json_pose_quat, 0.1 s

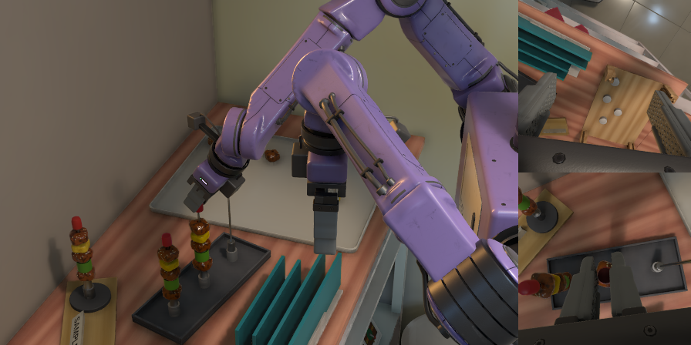R 584 -134 210, 49 -25 -84, -46 -89 0, 16. L 342 165 402, 0 0 -100, 0 100 0, 94. Base. Camera 313 1070 1089, 11 -82 -56, -99 -11 -3
{"right": {"position": [0.584, -0.134, 0.210], "rotation": [0.069, 0.932, -0.225, 0.277], "gripper": 0.016}, "left": {"position": [0.342, 0.165, 0.402], "rotation": [0.000, 0.001, -1.000, 0.000], "gripper": 0.094}, "base": [0.000, 0.000, 0.000]}

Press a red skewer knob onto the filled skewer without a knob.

{"right": {"position": [0.585, -0.134, 0.193], "gripper": 0.000}}
